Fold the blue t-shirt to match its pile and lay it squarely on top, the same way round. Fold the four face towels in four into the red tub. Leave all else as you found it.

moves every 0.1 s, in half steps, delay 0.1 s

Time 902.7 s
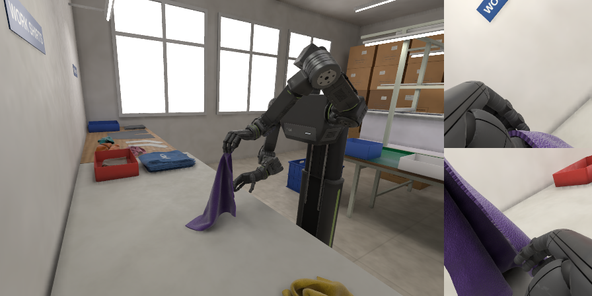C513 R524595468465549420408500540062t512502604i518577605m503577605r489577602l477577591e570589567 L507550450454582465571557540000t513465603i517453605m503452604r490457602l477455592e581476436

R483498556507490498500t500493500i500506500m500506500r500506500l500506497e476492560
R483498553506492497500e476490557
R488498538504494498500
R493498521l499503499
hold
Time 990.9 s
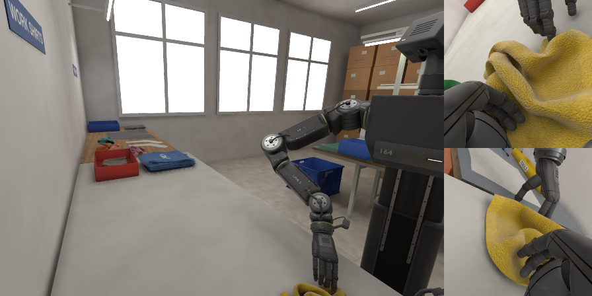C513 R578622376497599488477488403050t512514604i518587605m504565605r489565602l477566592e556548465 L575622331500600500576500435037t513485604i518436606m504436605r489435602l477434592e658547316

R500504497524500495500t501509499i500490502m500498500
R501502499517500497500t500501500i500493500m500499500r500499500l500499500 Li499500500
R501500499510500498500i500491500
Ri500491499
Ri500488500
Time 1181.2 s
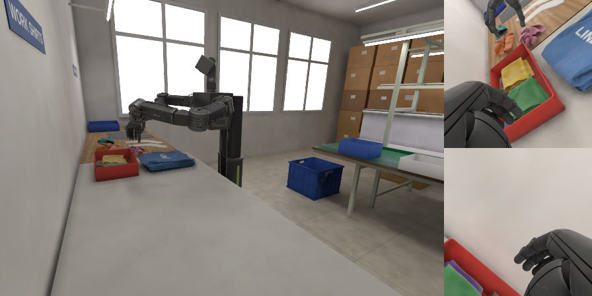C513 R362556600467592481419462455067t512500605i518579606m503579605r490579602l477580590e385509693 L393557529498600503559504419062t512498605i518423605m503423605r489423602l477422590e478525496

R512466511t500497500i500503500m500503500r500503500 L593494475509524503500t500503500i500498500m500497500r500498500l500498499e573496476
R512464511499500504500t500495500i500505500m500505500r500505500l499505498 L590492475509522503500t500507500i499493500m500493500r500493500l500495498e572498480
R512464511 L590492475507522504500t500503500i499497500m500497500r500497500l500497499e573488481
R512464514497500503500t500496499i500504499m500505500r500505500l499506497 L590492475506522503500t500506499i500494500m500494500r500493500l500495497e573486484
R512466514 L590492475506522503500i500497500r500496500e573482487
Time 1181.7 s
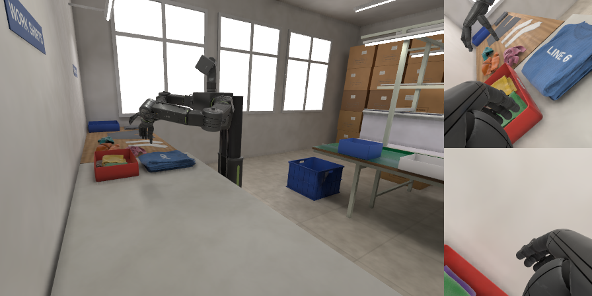C513 R364549602465592480420460455079t512494604i518585605m503585605r490585602l477584588e387507696 L411556524496600508546509411076t512505605i517416605m503417606r489416602l477416588e494524492

R512466514497500503500t500496499i500504499m500505500r500505500l500504498 L590492475507522504500t500506499i500495499m500494500r500494500l500496498e569488491
R512468511 L586494477507522504500e566486494
R509476508500500503500 L560496483506516503500l499496498e545484496
L535496492e521488498
hold
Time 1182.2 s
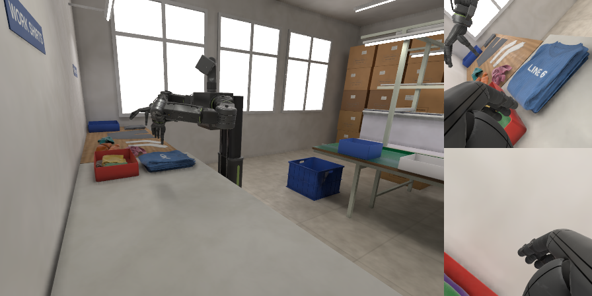C513 R366543604464591479421458455081t512490603i518589604m503589605r489590602l476588586e388505699 L425555520495599513534514407081t512510603i517411604m503411606r489410602l476412586e506521491

hold
hold
hold
hold
hold
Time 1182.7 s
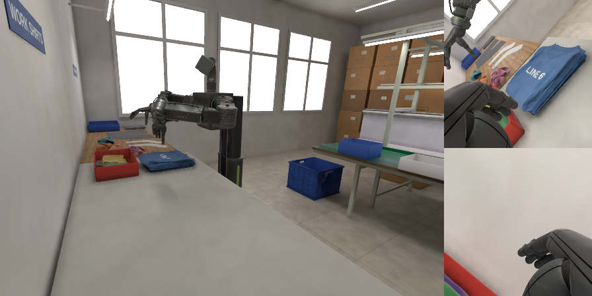C513 R365543604463591479421458455081t512490603i518589604m503590605r489590602l476588586e388505699 L425555520495599513533514407081t512510603i517411604m503411606r489410602l476412586e506521491

hold
hold
hold
hold
hold
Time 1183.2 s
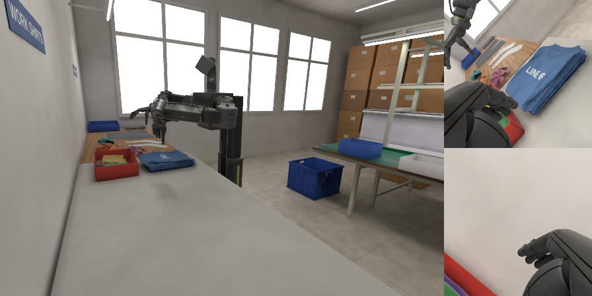C513 R365543604463591479421458455081t512490603i518589604m503590605r489590602l476588586e388505699 L425555520495599513533514407081t512510603i517411604m503411606r489410602l476412586e506521491

done
